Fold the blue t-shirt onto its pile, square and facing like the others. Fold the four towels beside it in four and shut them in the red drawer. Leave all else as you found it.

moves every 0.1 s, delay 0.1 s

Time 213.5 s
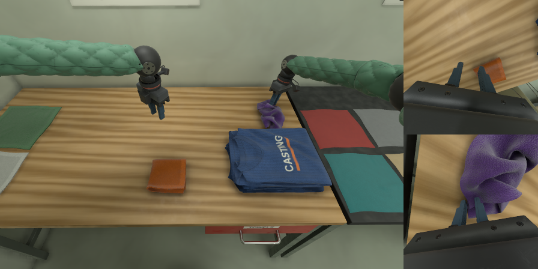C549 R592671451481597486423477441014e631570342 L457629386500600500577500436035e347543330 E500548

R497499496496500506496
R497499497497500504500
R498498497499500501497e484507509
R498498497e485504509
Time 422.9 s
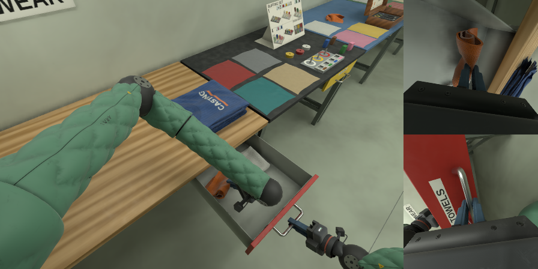C548 R584702313443547568530588464012e689580243 L527687346456572553454431556008e448586361 E500548

L509513488498500499500
L507511490
L505507493499500499500
L502503496
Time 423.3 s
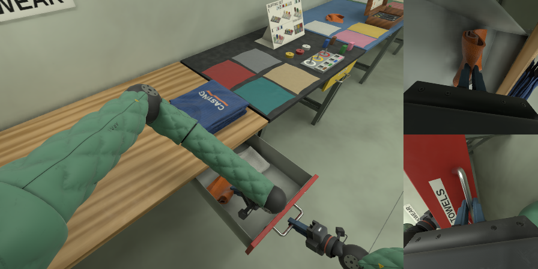C548 R584702313443547568530588464012e689580243 L530693342457574552453433557008e453592359 E500548

L500501498
L499499499
hold
hold
hold
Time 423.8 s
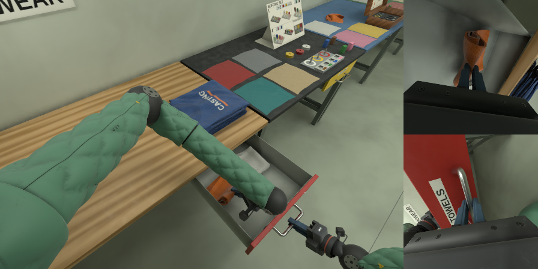C548 R584702313443547568530588464012e689580243 L531694341457574551453433557008e453593359 E500548

L501501498
L502504496500500499500
L504507494
L504508494
L504509495499500500500
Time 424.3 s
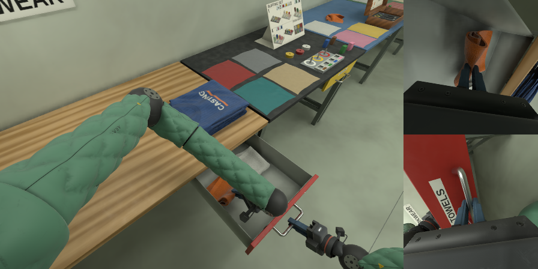C548 R584702313443547568530588464012e689580243 L532696340458575551452434558008e454595358 E500548

L503510496499500499500
L502512497
L501512499
L500511501
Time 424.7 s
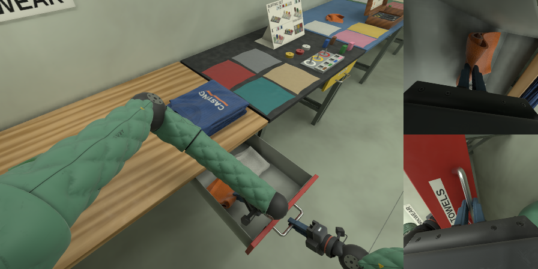C548 R584702313443547568530588464012e689580243 L533700339458576550452435558008e456598357 E500548

L499509502
L498507504
L496504505
L493502508
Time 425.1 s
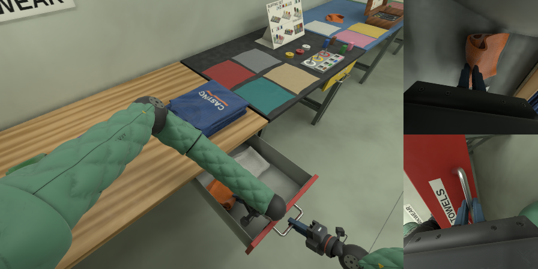C548 R584702313443547568530588464012e689580243 L533705340458575550452434558008e456600356 E500548

L491501510501501501500
L491500510
L493500507
L496500504
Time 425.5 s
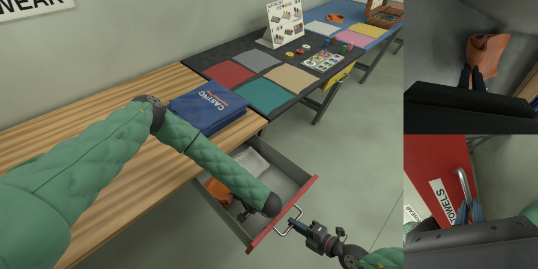C548 R584702313443547568530588464012e689580243 L531705344458574552453433558008e455599356 E500548

hold
hold
hold
L498499500500499500506
L498499500500499500510
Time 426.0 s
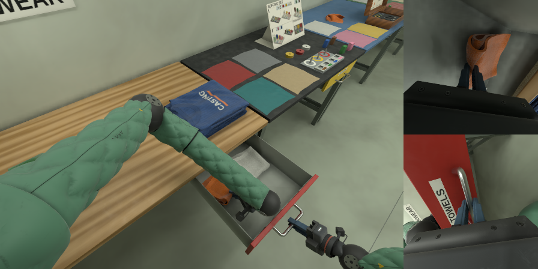C548 R584702313443547568530588464012e689580243 L530705345457574552453433558008e454599357 E500548

L498498500500500499503
hold
L499496500499500499491
L499497500499500500513
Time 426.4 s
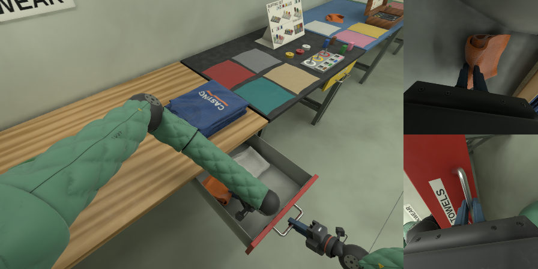C548 R584702313443547568530588464012e689580243 L530705345458575551452433558011e453598357 E500548

L499497500
L499497499500500499518
L499497500
L500497499499500499500
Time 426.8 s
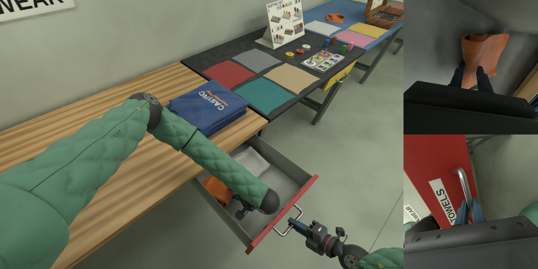C548 R584702313443547568530588464012e689580243 L530704345458575551452434558029e452598357 E500548

L505497492498500498500
L511495485496500496503
L512490484493500494500
L510483487490500492503
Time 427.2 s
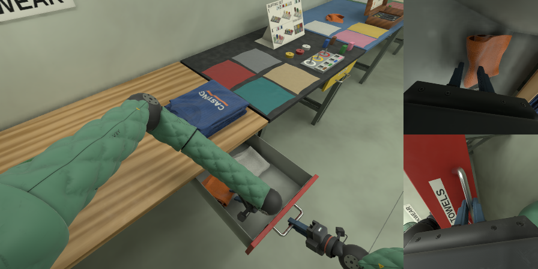C548 R584702313443547568530588464012e689580243 L533703341461579547449439561032e452598357 E500548

L505476492488500491500
L503470495488500490500
L501467497489500490500
L500467498490499491504
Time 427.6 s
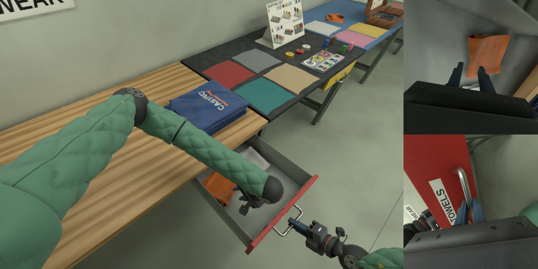C548 R584702313443547568530588464012e689580243 L535693339472590534443457570035e443595359 E500548

L498467501491497492500
L497468502493496492500
L495468503494493492500
L493468504494490492504
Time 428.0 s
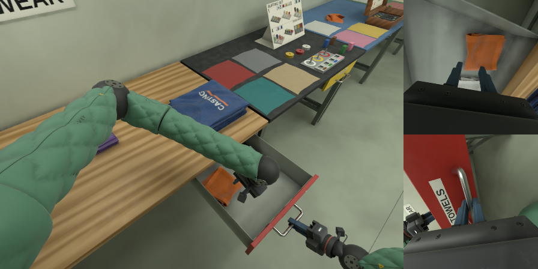C548 R584702313443547568530588464012e689580243 L535680339482596522436472571039e431590361 E500548

L490467507495487492500
L489468509496486493500
L488467510496484494500
L487469510497483494500
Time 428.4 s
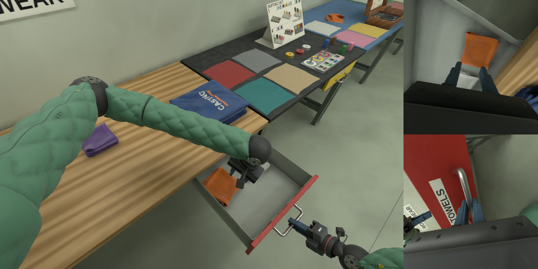C548 R584702313443547568530588464012e689580243 L531667342490599512421485559043e417587360 E500548

L488474510498485496500
L491481507499489497503
L495489503500494499500
L498497500500498500500
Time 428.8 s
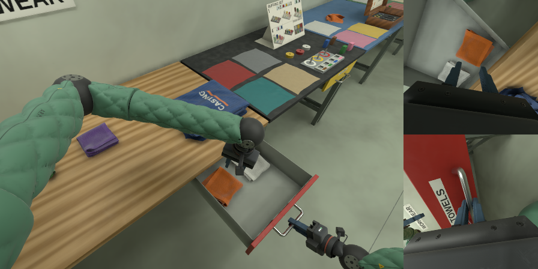C548 R584702313443547568530588464012e689580243 L527657346494599508410491543046e408585359 E500548

hold
hold
hold
hold
L492494500500496499500
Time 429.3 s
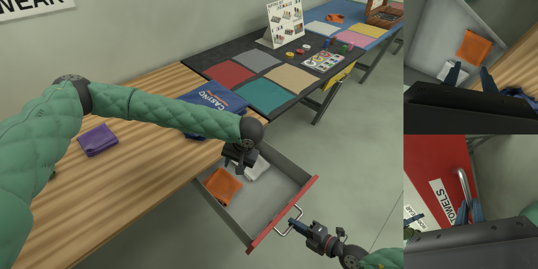C548 R584702313443547568530588464012e689580243 L527658346493599508410491543046e407584359 E500548

L485488501500491498500
L476482503499486497500
L471479503498484497503
L469479504498482497500
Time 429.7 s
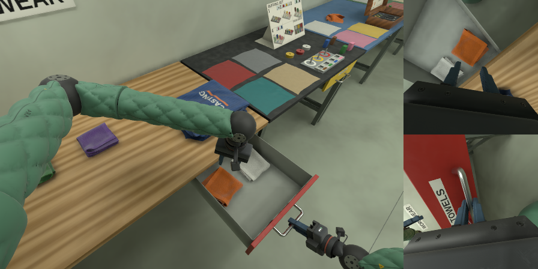C548 R584702313443547568530588464012e689580243 L520653347495600506405494530046e400584357 E500548

L469479505499482497500
L468481505499482498500
L467482505498482498500
L467485506498482498500
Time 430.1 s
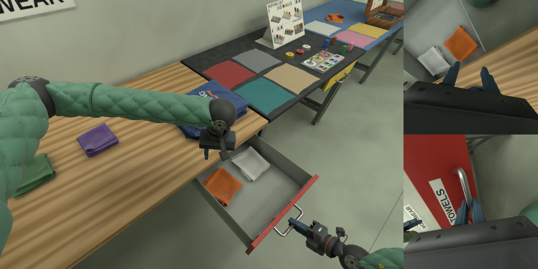C548 R585702313443547568530588464012e689580243 L508645349498600503400498504049e385582353 E500548

L466487506498482498500
L465490507498481499500
L466493507498482499503
L465495508499482499500
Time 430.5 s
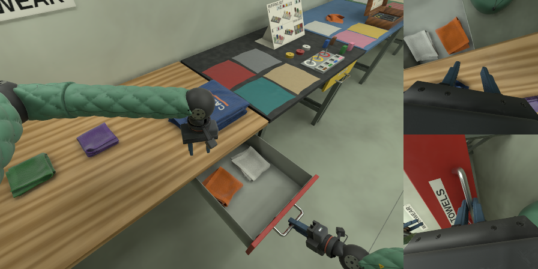C548 R585702313443547568530588464012e690580243 L495640353500600500402500478049e371580346 E500548

L464496509499482499500
L463496509499481499500e471494480
L463497509499482500500e471494480
L463497510499482500500
